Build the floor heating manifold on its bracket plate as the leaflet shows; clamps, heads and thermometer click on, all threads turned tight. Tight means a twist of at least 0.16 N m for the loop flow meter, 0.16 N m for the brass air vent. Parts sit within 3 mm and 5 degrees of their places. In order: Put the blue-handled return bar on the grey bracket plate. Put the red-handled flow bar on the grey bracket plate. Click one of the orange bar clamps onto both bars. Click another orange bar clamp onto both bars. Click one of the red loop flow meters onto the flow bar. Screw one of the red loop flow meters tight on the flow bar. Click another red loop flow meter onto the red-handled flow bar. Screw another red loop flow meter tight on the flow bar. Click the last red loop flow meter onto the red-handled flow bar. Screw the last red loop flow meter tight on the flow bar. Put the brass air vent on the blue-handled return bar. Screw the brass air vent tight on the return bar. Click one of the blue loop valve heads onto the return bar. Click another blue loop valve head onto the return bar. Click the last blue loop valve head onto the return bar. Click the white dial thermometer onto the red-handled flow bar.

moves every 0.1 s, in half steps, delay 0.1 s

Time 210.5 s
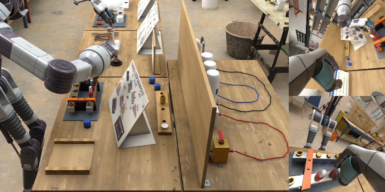C535 R423765670501600503411499545023t522536653i530580655m506580654e415687557 L440714766544589515443514581036t521470653i530414654m506414654e309658843

R502500503496396500500
R502500503494396499500e545476602
R502500503496396498500
R502498503495394496500e532470586
R499500503495400496500
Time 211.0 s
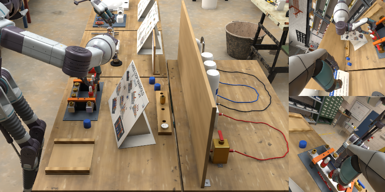C535 R424765670499600502411500453023t522536653i530580655m506580654e426683582 L440714766544589515443515581036t521470653i530414654m506414654e309658843

R500498504496434498500
R501498502497474499500
hold
R502500499499500498500
R500500500t500501500i500498500m500499500
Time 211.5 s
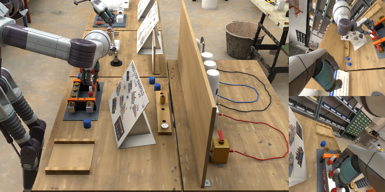C535 R424765671499600500444500417023t522536653i530580655m506580654e430680591 L440714766544589515443515581036t521470653i530414654m506414654e309658843

Rt500505500i500494500m500496500
Rm500495500
Rt499505500i500494500m500495500
Rt499504500i500494500m500495500
Rt500504500i500494500m500495500
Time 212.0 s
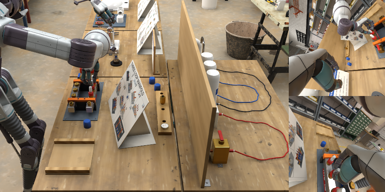C535 R424765671500600500444500417013t522541653i530574655m506575654e430679591 L440714766544589515443515581036t521470653i530414654m506414654e309658843

Rt500499500i500493500m500495500
Ri500498499m500495500
Rm500495500
Rt500506499i500496499m500500499
Rt501510498i499493499
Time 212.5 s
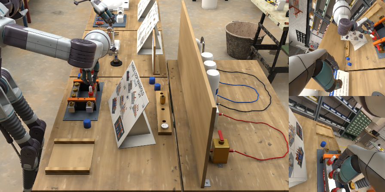C535 R424765670500600500444500417008t521540654i530569655m506569655e430679591 L440714766544589515443515581036t521470653i530414654m506414654e309658843

Rm500500499
Rm500498499
Ri500493497
Rt501509497
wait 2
R499500498500542500500i499493498e503470489
R496500498500586500500t500509498e495478461
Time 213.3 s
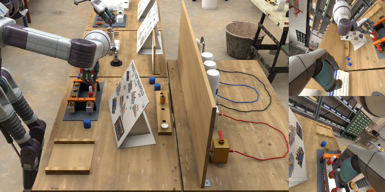C535 R424765671500600500444500417005t521543653i530568655m506569654e430679591 L440715766544589515443515581036t521470653i530414654m506414654e309658843

R498500497500602500500t501510497i499492497m500498499
R496500498501602502500
R496500498503602501500m501497499
R494500499503604501500t503511498i500494498
R496500500503606501500e449518400
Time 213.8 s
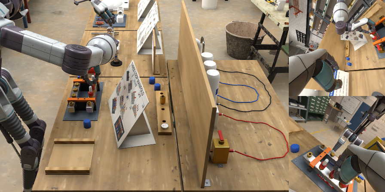C535 R423765670501600499401501489005t520543653i530567655m506570654e425681575 L440715766544589515443515581036t521470653i530414654m506414654e309658843

R496500500503606501500
R496500500503604501500e443502401
R496500500503604501500
R496500500503594501500e446490421
R496500500504582500500
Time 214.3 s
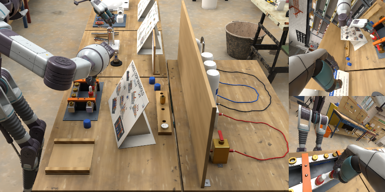C535 R422765670500600498435502576005t520543654i531567655m506570655e412683551 L440715766544589514443515581036t521470653i530414654m506414654e309658843

R497500502503574498500e464478450
R497500502502568499500e477472463
R497500502502562499500t504510497m500495498
R497500502502560499500
R497498502502560499500
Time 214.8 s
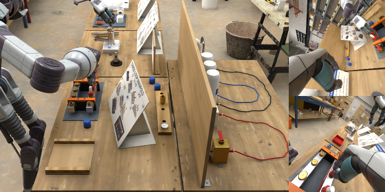C535 R422765671500600498497502600005t520544654i531567655m506571655e404678540 L440715766544589514443515581036t521470653i530414654m506414654e309658843

R497498502502562499500
R498500501502564499500
R498500501501558497500
R499498503501546497500e489542502
R499498503501534497500
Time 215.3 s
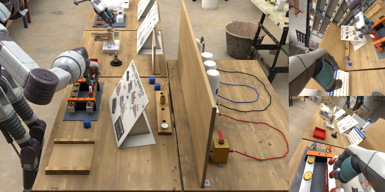C535 R422765671499600499550501587004t520544653i531567655m506570655e397690536 L440714766544589514443515581036t521470653i530414654m506414654e309658843

R498498501501530497500
R498498501499530498500
R499498503499530498500
R498498501499530498500
R498498501499538498500e508530524
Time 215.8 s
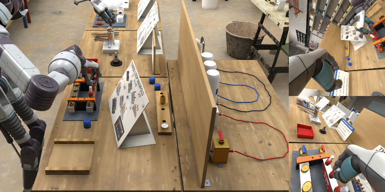C535 R422765671499600500573500568004t521544653i531567655m506570655e396698538 L440714766544589515443515581036t521470653i530414654m506414654e309658843

R501500502497566499500
R502500503497584499500t504510497i499492497m500494497e526568571
R501498502499570498500
R501498502498548497500
R500498500496536498500
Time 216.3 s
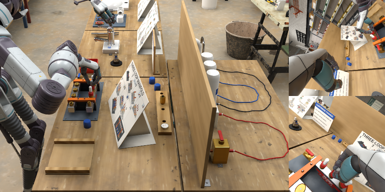C535 R423765672499600501598501520003t523544653i530566655m505570655e399710550 L440714766544589515443515581036t521470653i530414654m506414654e309658843

R500498500497534499500e516526544
R500498500497536499500
R500498500497532499500t500509498i499493498
hold
hold
